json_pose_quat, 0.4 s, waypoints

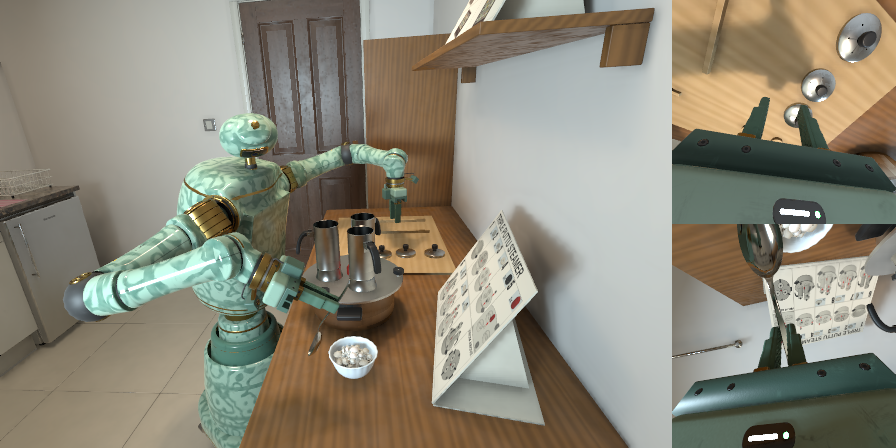R 504 -444 1025, 84 22 -50, -25 97 0, 10. L 528 284 949, 0 0 -100, 48 -88 0, 40. Base. Camera 694 -1002 1388, -28 90 -33, 96 27 -6
{"right": {"position": [0.504, -0.444, 1.025], "rotation": [0.496, -0.109, 0.859, 0.064], "gripper": 0.010}, "left": {"position": [0.528, 0.284, 0.949], "rotation": [0.001, 0.969, 0.245, -0.001], "gripper": 0.040}, "base": [0.000, 0.000, 0.000]}

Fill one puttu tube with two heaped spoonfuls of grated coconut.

{"right": {"position": [0.573, -0.383, 1.017], "rotation": [0.496, -0.107, 0.860, 0.059], "gripper": 0.000}, "left": {"position": [0.528, 0.285, 0.948]}}
